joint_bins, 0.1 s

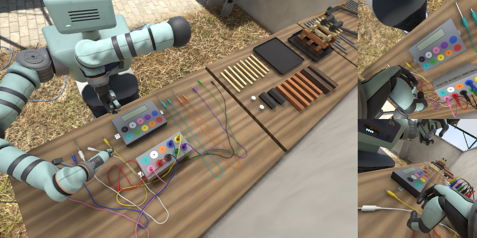R joints 99 60 -75 79 -70 96 88, 536 -138 885, -27 3 -96, -21 97 9, 11, tips 14 23 91, 14 56 91, 6 36 62. L joints 143 40 -82 113 -117 101 98, 455 -24 1037, 89 21 -40, 31 36 88, 10, tips 14 -23 91, 15 -56 92, 5 -36 62. Torso joints 121. Base. Camera 786 -38 1584, -35 33 -88, 47 87 14

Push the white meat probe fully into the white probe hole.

126 129 119 118 125 148 122 33 128 128 128 128 128 128 128 128 128 128 128 128 128 128 128 128 32 128 128 128 128 128 128 128 128 128 128 128 128 128
